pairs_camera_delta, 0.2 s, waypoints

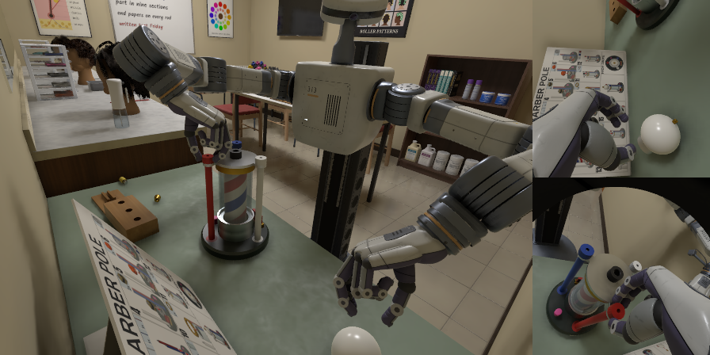R -127 -49 595, -5 90 44, 99 -1 14, 21, tips 14 28 125, 24 63 125, 7 64 125, -10 40 66, -21 40 59. L 149 190 395, -18 98 7, 93 20 -32, 33, tips 15 -23 124, 23 -71 125, 6 -71 125, -10 -40 66, -21 -39 59. Base. Camera 470, 5 -90 -44

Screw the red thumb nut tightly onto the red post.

R: position x=+0 y=+0 z=+1 rotation rx=-0.6 ry=+11.2 rz=+5.5 grip=-2 thumb thumb_x=+1 thumb_y=+2 thumb_z=+0 index index_x=-1 index_y=+0 index_z=+0 middle middle_x=+0 middle_y=-1 middle_z=+0 ring ring_x=+0 ring_y=+0 ring_z=+0 little little_x=+0 little_y=+0 little_z=+0 | L: position x=+0 y=-1 z=+1 grip=+1 thumb thumb_x=+0 thumb_y=+0 thumb_z=+0 middle middle_x=+0 middle_y=+1 middle_z=+0 ring ring_x=+0 ring_y=+0 ring_z=+0 little little_x=+0 little_y=+0 little_z=-1 | base forward=+0 left=+0 turn_left=+0.0
